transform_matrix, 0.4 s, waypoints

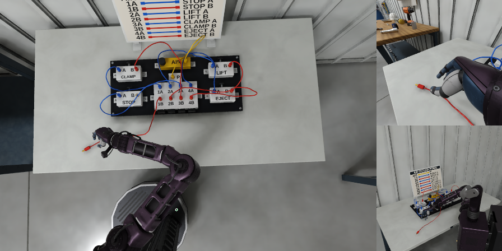R 434 -293 961, 16 63 -76, 97 -26 -1, 14, tips 13 21 104, 13 58 105, 5 37 62, -8 34 56, -18 33 50. Base. Camera 103 -521 2113, 8 -7 -99, -74 -67 -1
matrix: 0.207 0.965 0.161 0.434 0.728 -0.262 0.633 -0.293 0.653 -0.014 -0.757 0.961; gripper: 0.014; thumb: 0.013 0.021 0.104; index: 0.013 0.058 0.105; middle: 0.005 0.037 0.062; ring: -0.008 0.034 0.056; little: -0.018 0.033 0.050
base: 0.000 0.000 0.000

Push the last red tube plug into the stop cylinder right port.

matrix: 0.229 0.955 0.187 0.463 0.732 -0.295 0.614 -0.268 0.642 -0.004 -0.767 0.899; little: -0.018 0.033 0.049
